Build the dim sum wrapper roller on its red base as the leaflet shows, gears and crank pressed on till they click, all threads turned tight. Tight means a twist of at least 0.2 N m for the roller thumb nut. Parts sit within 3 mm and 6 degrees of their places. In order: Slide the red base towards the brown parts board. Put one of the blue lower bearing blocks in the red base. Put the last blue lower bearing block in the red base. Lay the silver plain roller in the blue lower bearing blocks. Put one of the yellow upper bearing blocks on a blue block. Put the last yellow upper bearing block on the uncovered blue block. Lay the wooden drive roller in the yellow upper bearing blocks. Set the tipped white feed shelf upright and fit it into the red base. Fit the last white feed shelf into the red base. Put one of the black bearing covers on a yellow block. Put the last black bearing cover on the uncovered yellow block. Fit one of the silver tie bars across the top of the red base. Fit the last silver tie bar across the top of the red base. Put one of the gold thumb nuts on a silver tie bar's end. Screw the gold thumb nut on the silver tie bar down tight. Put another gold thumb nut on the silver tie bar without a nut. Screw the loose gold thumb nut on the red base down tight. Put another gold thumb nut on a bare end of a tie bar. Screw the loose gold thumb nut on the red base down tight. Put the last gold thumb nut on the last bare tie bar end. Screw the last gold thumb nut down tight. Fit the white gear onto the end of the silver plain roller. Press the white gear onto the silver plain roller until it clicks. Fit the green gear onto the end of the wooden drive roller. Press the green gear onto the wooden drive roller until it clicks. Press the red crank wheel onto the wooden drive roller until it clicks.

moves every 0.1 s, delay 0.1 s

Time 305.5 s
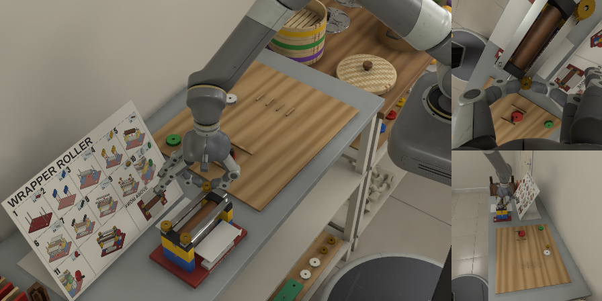C546 R485817527496599489402498517017t500477657i530614665m500518659r470613666e554677550

R501502500498553494500t500503499i500499501m500496500r500499501
R501502500498553494500t500504498i500497502m500496499r500498502e501499482
R501502499498553494500i500496503m500495499r500496503
R501502499498554493500t500505498i500495503m500494499r500495503
R501502499498554493500i500495503m500493498
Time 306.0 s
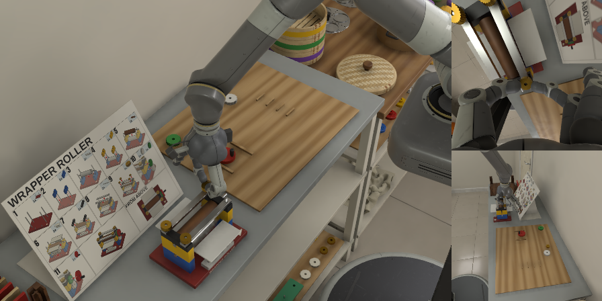C546 R485817527496599488464509593017t500477658i530612667m500518658r470612667e554676539

R501502499498553494500t500506497i500495503r500495503
R501502498498553494500t500507497i500495503m500492498r500495503
R501502498498553493500t500507496i500495503m500491497r500494503
R501502498498553493500i500494503r500495503
R501502498498553494500t500508496i500494503m500489496r500495503
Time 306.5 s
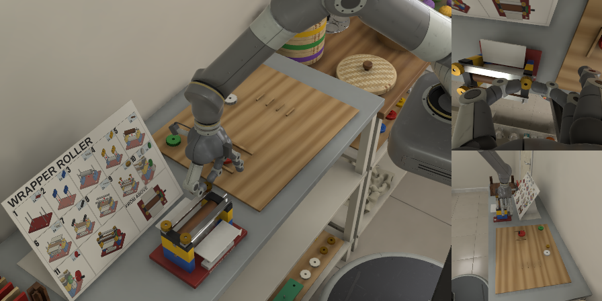C546 R485817527496599488562511578017t500478658i530605671m500518659r470604672e555677526

R501502498498553494500i500494503m500488495r500495503
R501502498498553493500e501508478
R500502498498553493500t500508496i500496502r500496502
R500502498498550494500
R500502498499532496500
